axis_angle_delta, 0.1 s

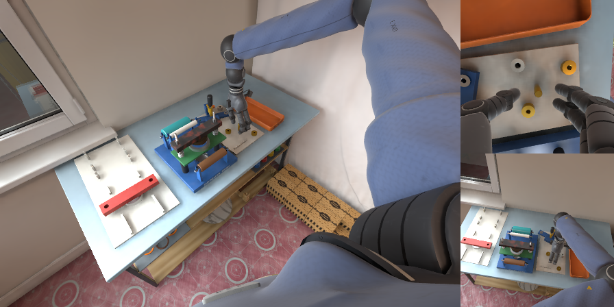R 789 -403 50, -7 -4 -100, -99 -11 7, 62, tips 0 -43 177, 15 42 178, -15 41 178. Base. Camera 127 -41 715, 59 -28 -76, -44 -90 0

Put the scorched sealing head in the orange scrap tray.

position: -0.1 0.1 1.2; gripper: 6.2; thumb: 0.0 0.0 0.0; index: 0.0 0.0 0.0; middle: 0.0 0.0 0.0
base: 0.0 0.0 0.0
